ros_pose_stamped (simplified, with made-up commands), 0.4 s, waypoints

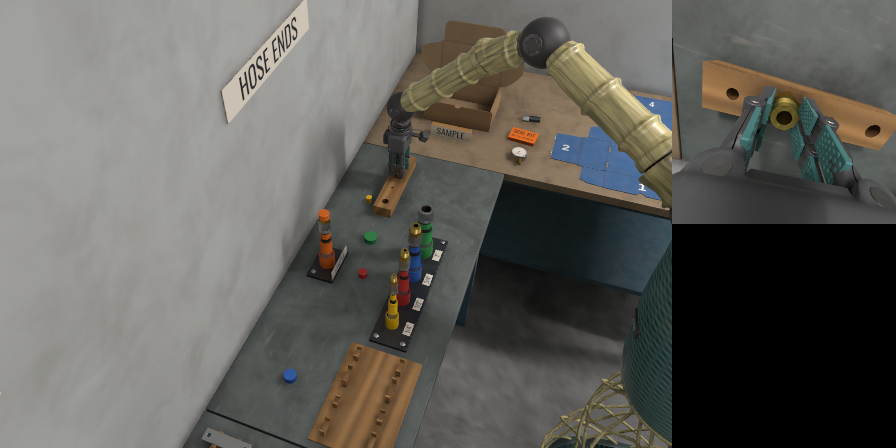R 790 -664 66, 0 1 -100, 14 99 1, 31. Base. Camera 555 838 1388, 20 -66 -72, -97 -25 -4
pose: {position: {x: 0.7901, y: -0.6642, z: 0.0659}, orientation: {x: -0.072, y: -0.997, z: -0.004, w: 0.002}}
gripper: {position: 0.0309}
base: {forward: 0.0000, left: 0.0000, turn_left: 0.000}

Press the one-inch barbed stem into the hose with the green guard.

pose: {position: {x: 0.7891, y: -0.6617, z: 0.1157}, orientation: {x: -0.072, y: -0.997, z: -0.004, w: 0.002}}
gripper: {position: 0.0000}
